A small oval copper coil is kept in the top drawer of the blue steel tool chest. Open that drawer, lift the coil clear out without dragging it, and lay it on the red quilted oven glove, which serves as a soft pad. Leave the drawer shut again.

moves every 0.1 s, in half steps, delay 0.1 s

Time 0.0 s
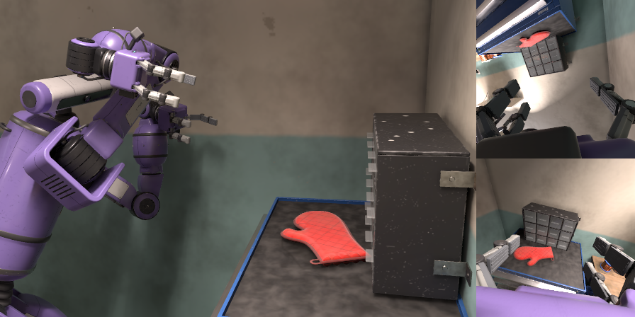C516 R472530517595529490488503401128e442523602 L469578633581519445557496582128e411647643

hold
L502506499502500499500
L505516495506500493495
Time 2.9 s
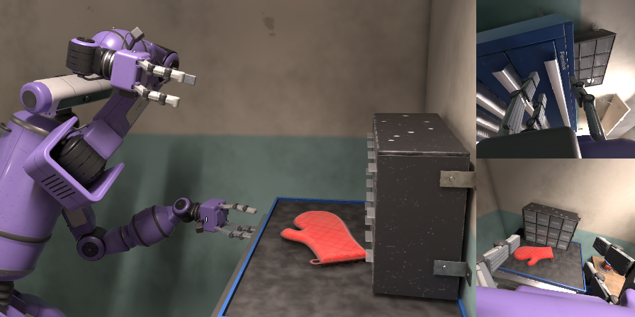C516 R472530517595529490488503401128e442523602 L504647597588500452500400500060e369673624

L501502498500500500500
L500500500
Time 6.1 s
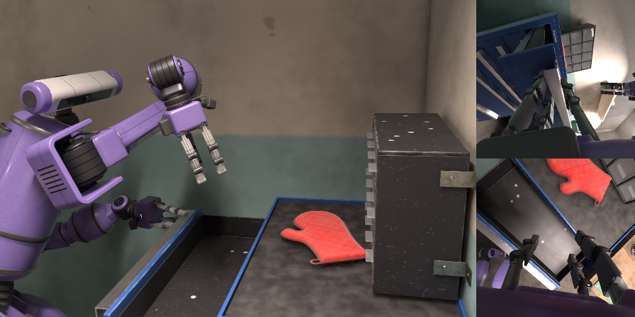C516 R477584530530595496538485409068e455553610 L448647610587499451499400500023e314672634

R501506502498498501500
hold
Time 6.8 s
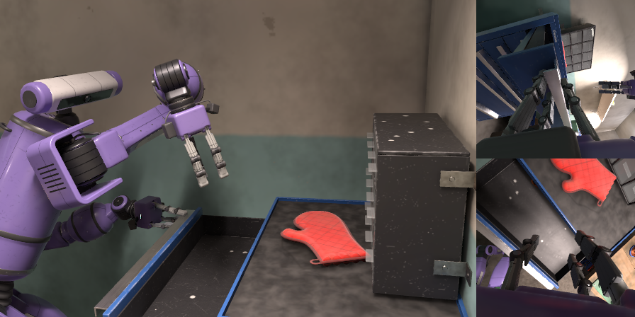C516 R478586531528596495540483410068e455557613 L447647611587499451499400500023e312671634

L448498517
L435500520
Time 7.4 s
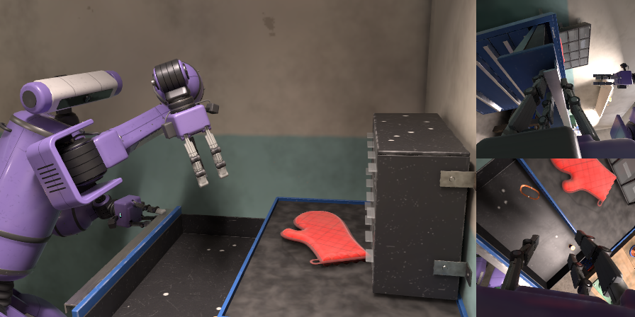C516 R478586531528596495540483410068e455557612 L427647616587499451498400500023e290659636

L466498511
L481498509
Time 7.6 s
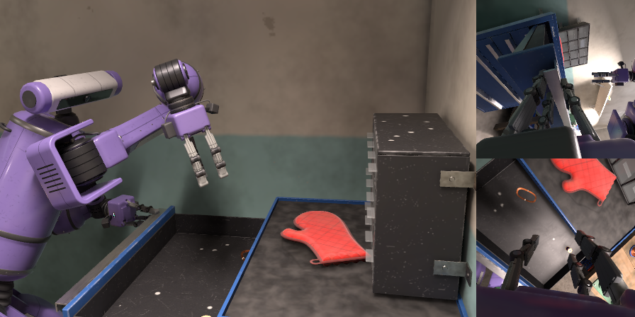C516 R477586531528596495540483410068e455557612 L423647616587499451498400500023e287658636

hold
L496498505
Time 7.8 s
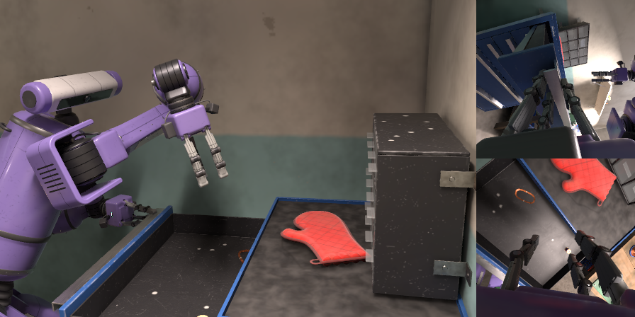C516 R478586531528596495540483410068e455557612 L422647617587499451499400500023e285656635

hold
R500500500500500500495
R502506501498490499500e489484503
R504514501495476503490e479472507
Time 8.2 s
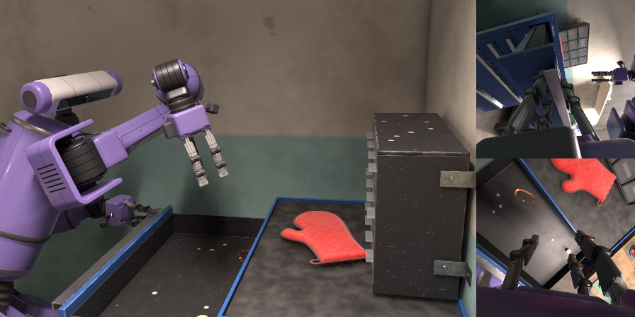C516 R478586530528596495541483410068e454556613 L422647617587499451499400500023e285656635

R505524505490456506500e478478511
R509534506486436507491e486486505
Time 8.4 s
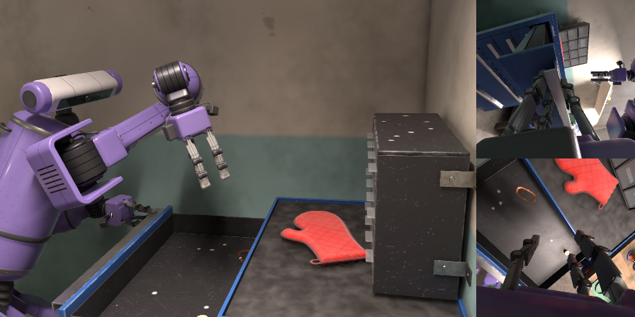C516 R478588531528596496552482417059e451553614 L422647617587499451499400500023e285656635

R512542509483418508500e493494502
R515548512481406507495e495500505
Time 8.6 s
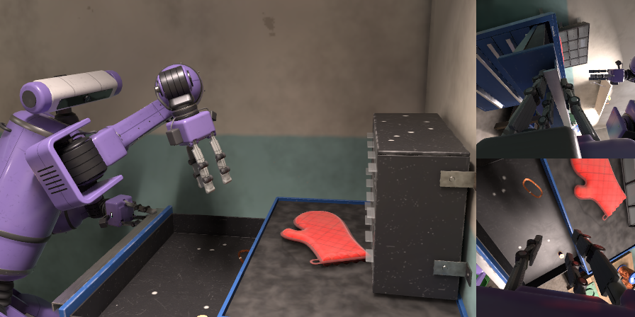C516 R480592531526597498574479436053e451552614 L422647617587499451499400500023e285656635

R516548517481402507500e495502503
R515548523485400508495e495498503
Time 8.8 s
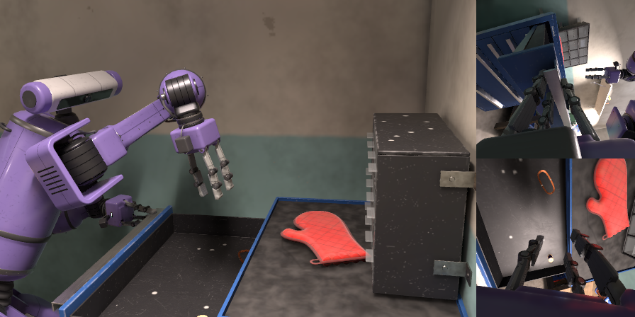C516 R481597532524597500589478460049e451552614 L422647617587499451499400500023e285656635

R514546525488398507500
R514544526488398505494
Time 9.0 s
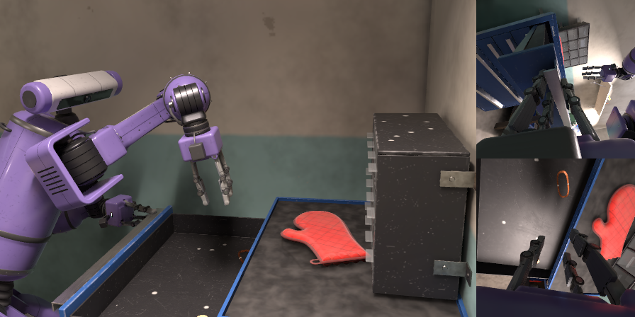C516 R483604535519598504598481508044e450552614 L422647617587499451499400500023e285656635

R514542531489400503500
R513540535491398502495
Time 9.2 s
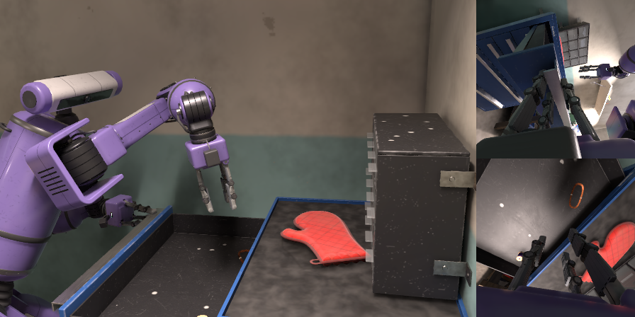C516 R485609538515599506587484546038e449553615 L422647617587499451499400500023e285656635

R513540537492398500500e487502511
R512538539490398497495e482504512
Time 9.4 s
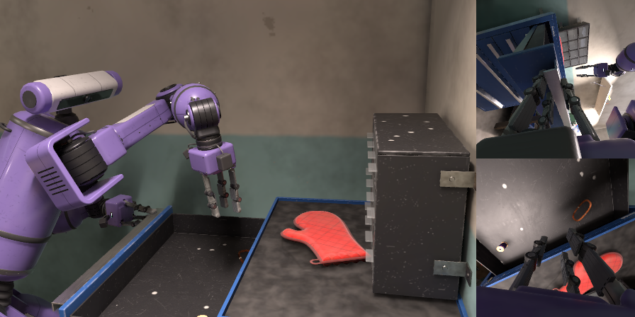C516 R487613542512599508562486577033e448554616 L422647617587499451499400500023e285656635

R512536541490398497500e479506515
R512536539491398495495e474484512
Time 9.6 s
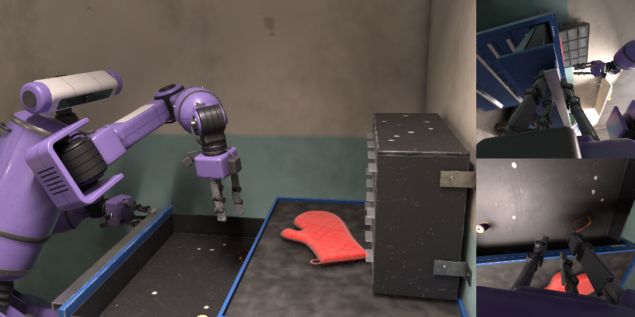C516 R488617546510599509537488592028e447554617 L422647617587499451499400500023e285656635

R512536541491398495500e471472509
R510534540489396495496e469472508
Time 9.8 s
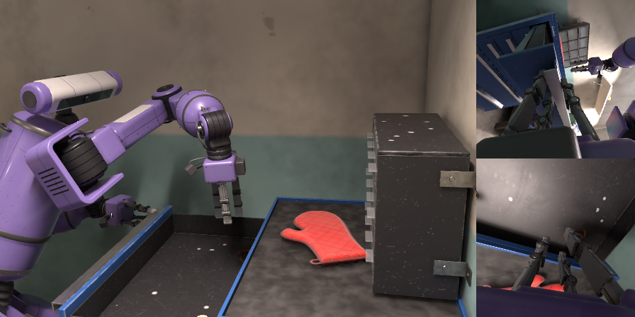C516 R489622551507599508488492599023e443552619 L422647617587499451499400500023e285656635

R510534540489396495500e471478509
R510536540489398495500e473480507
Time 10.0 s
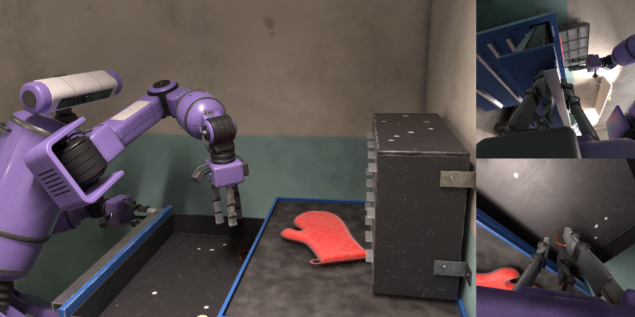C516 R491626556506600507449497586020e439549620 L422647617587499451499400500023e285656635

R510538538489398495500e476478504
R508538538491398495500e480484505
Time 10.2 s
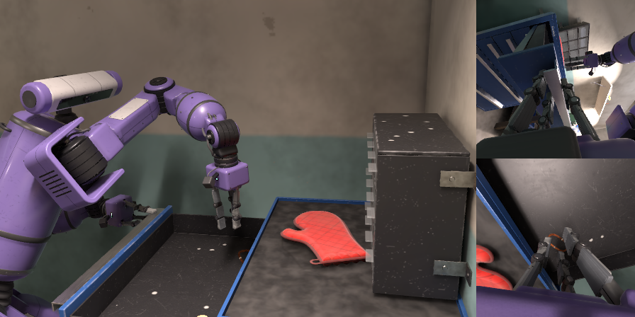C516 R492629559505600505426500568020e438548621 L422647617587499451499400500023e285656635

R507538537491404495500e485488502
R507540535492412498500e491498504
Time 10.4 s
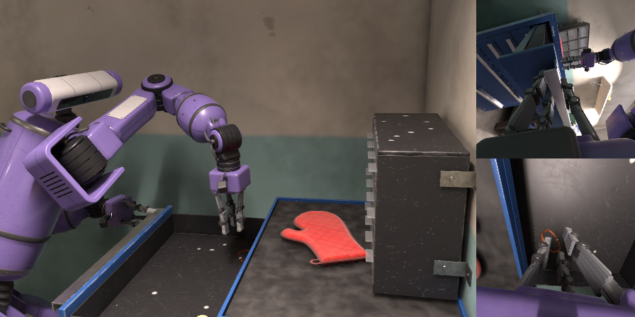C516 R493635564505600503403504525020e435546621 L422647617587499451499400500023e285656635

R508544533494428498500e498502501
R505548528496450499500e501508502
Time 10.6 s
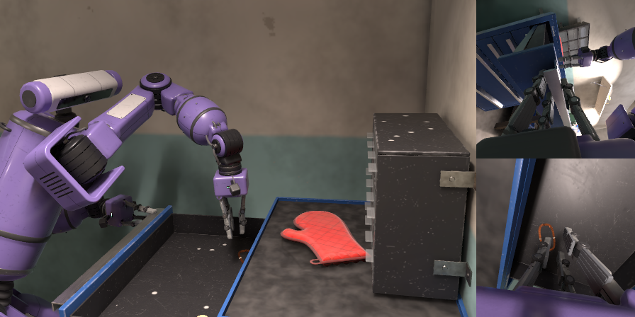C516 R494640568505600501400505492020e435546621 L422647617587499451499400500023e285656635

R504548522498472499500e508510500
R504552518e513512499
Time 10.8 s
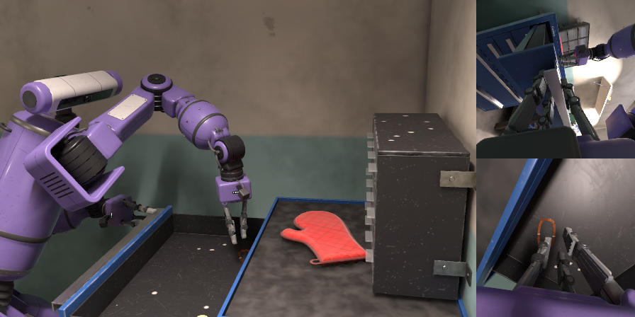C516 R494645571505600501403505476020e436547621 L422647617587499451499400500023e285656635

R503548513501498498500
R501540511501500498500
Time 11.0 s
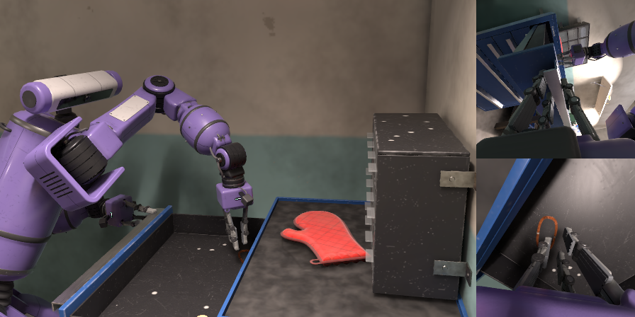C516 R495651572505600501404505474020e437550622 L422647617587499451499400500023e285656635

R498532506
R499524502
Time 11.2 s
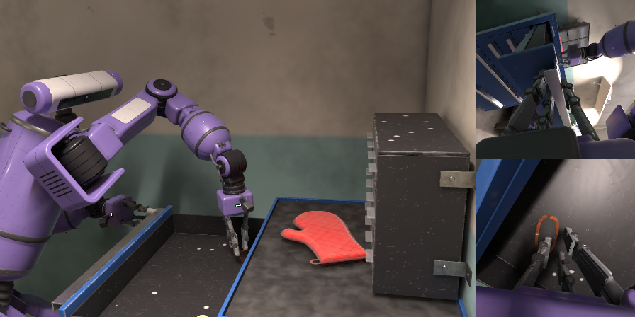C516 R495656573505600501404505474020e438552622 L422647617587499451499400500023e285656635

R500516500
hold
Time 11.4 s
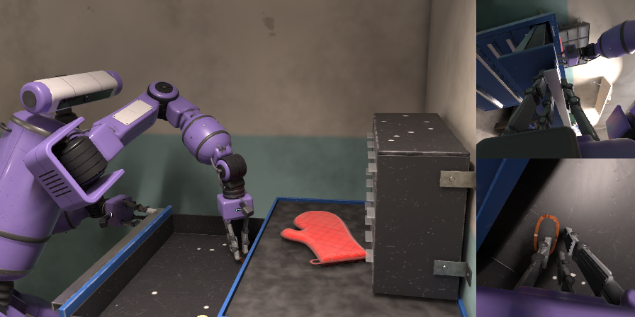C516 R495658573505600501404505474020e439553622 L422647617587499451499400500023e285656635

hold
hold
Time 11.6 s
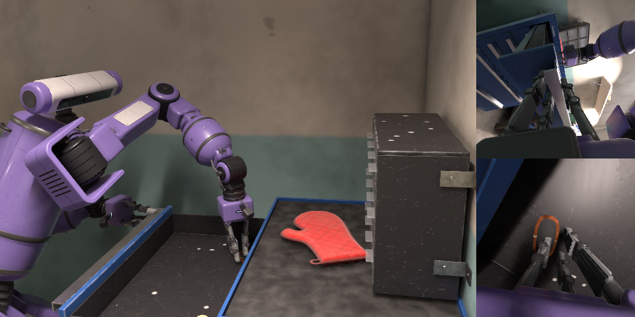C516 R495658573505600501404505474020e439553622 L422647617587499451499400500023e285656635

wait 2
R499502502
R499506502500498500500
R499508502
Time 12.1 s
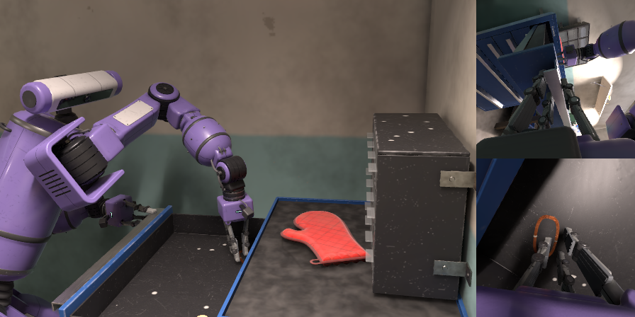C516 R495659573505600501404505474020e439554622 L422647617587499451499400500023e285656635

R500508500
R500510500
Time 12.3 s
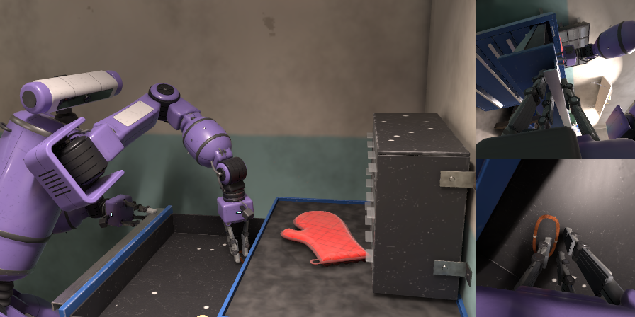C516 R495660574505600501404505473020e439555622 L422647617587499451499400500023e285656635

R499512502
R499510502
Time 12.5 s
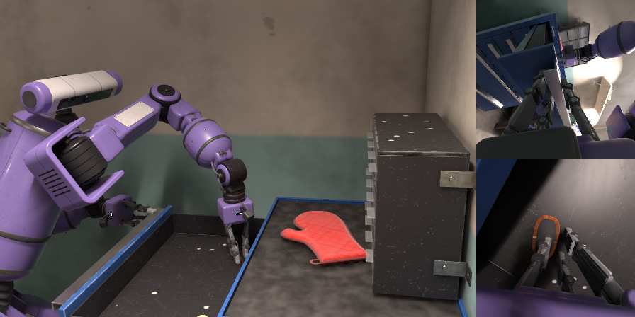C516 R495661573505600501404505473020e439555622 L422647617587499451499400500023e285656635

R500510500
R500500500 L500500500500500500500
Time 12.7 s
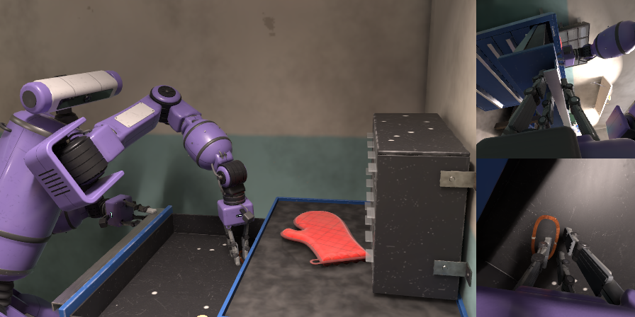C516 R495662574505600501404505473020e440556622 L422647617587499451499400500023e285656635

hold
hold
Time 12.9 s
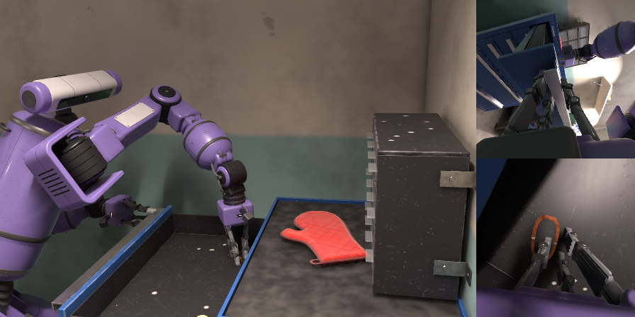C516 R495662574505600501404505473020e440556622 L422647617587499451499400500023e285656635

hold
hold
hold
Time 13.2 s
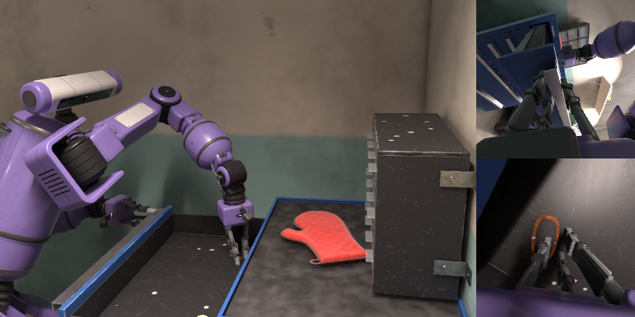C516 R495662574505600501404505473020e440556622 L422647617587499451499400500023e285656635

R500502500500500500480
R500504500
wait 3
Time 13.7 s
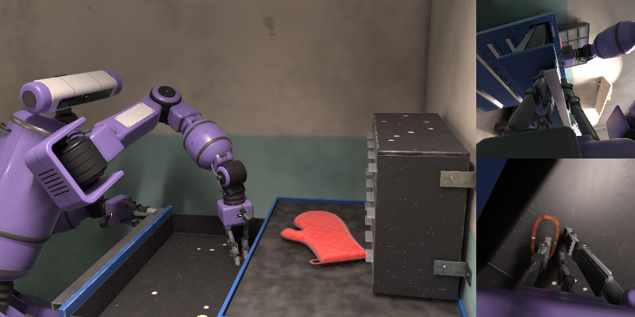C516 R495662573505600501404505473015e440556622 L422647617587499451499400500023e285656635

hold
hold
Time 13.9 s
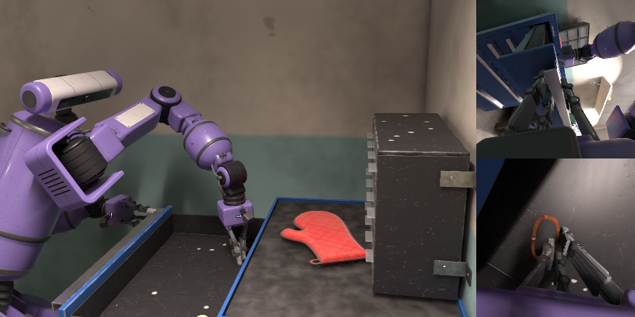C516 R495662573505600501404505473006e440556622 L422647617587499451499400500023e285656635

hold
Re506492493
Re510474486
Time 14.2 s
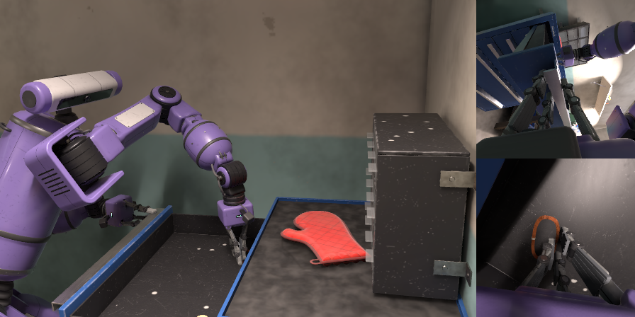C516 R495662574505600501404505473006e440555622 L422647617587499451499400500023e285656635

Re516464478
R500496500
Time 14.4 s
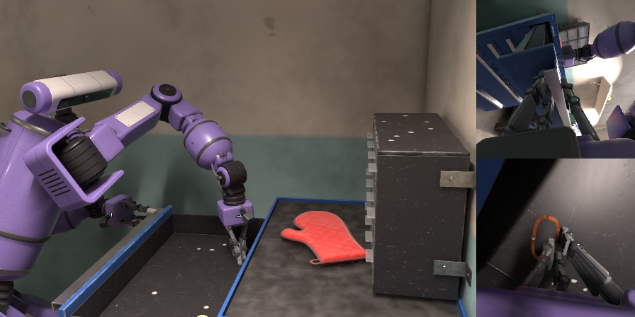C516 R495662574505600501404505473006e442551619 L422647617587499451499400500023e285656635

R500480500
R500458500e475502514
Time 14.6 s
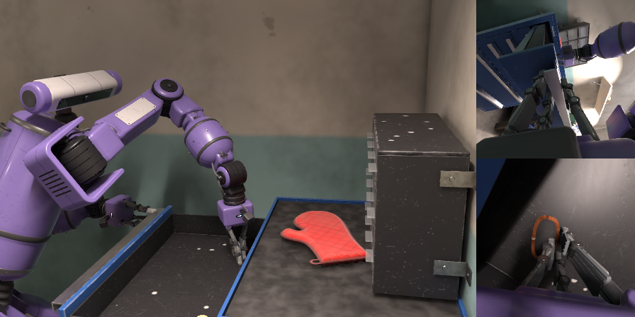C516 R495661574505600501404505473006e441549619 L422647617587499451499400500023e285656635

R500430500e461506522
R500412500e461482512
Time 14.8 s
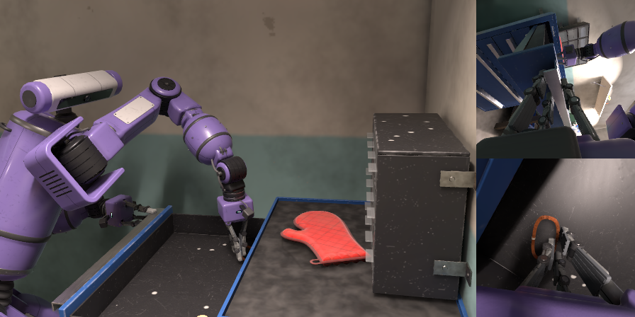C516 R495657574505600501404505473006e439550621 L422647617587499451499400500023e285656635

R500402500e469444492
R502400499e475408468
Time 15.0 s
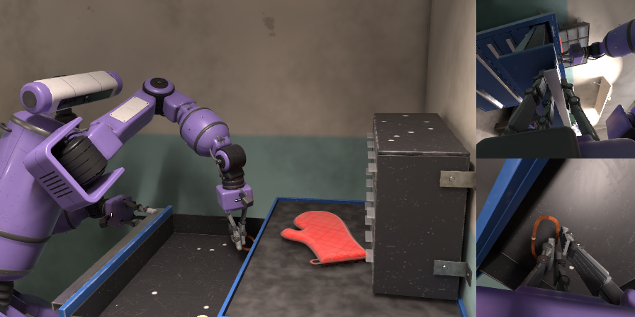C516 R495645574505600501404506473006e433544621 L422647617587499451499400500023e285656635

R505400497e476390450
R513402491e482412452
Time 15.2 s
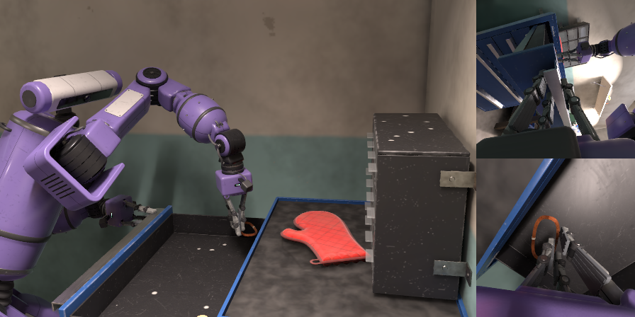C516 R495636574505600501404506473006e431538619 L422647617587499451498400500023e285656635

R531412477e503472480
R550432462e535524499
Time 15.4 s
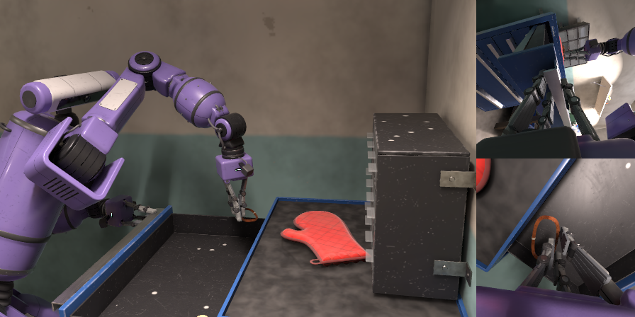C516 R497622572505600502404506473006e430527613 L422647617587499451499400500023e285656635

R567462450e567550497
R578486442e585544477
